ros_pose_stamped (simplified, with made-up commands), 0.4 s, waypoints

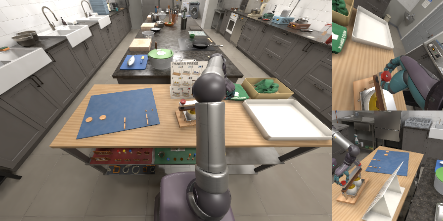R 573 -220 1039, 0 0 -100, -52 -85 0, 31, tips 16 23 124, 24 68 125, 6 70 125, -10 40 58, -22 41 52. Base. Head 0 48. Camera 23 153 1511, 67 0 -74, 0 -100 0
pose: {position: {x: 0.5732, y: -0.2198, z: 1.0390}, orientation: {x: -0.963, y: 0.269, z: -0.001, w: 0.000}}
gripper: {position: 0.0313}
thumb: {thumb_x: 0.0164, thumb_y: 0.0228, thumb_z: 0.1244}
index: {index_x: 0.0241, index_y: 0.0684, index_z: 0.1253}
middle: {middle_x: 0.0063, middle_y: 0.0696, middle_z: 0.1255}
ring: {ring_x: -0.0096, ring_y: 0.0405, ring_z: 0.0575}
little: {little_x: -0.0221, little_y: 0.0405, little_z: 0.0521}
base: {forward: 0.0000, left: 0.0000, turn_left: 0.000}
head: {pan: -0.002, tilt: 0.836}

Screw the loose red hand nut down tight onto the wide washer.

pose: {position: {x: 0.5722, y: -0.2191, z: 1.0391}, orientation: {x: -0.978, y: -0.209, z: 0.000, w: 0.001}}
gripper: {position: 0.0427}
thumb: {thumb_x: 0.0150, thumb_y: 0.0180, thumb_z: 0.1244}
index: {index_x: 0.0241, index_y: 0.0759, index_z: 0.1253}
middle: {middle_x: 0.0063, middle_y: 0.0762, middle_z: 0.1256}
ring: {ring_x: -0.0096, ring_y: 0.0399, ring_z: 0.0633}
little: {little_x: -0.0212, little_y: 0.0395, little_z: 0.0576}
base: {forward: 0.0001, left: 0.0001, turn_left: 0.000}
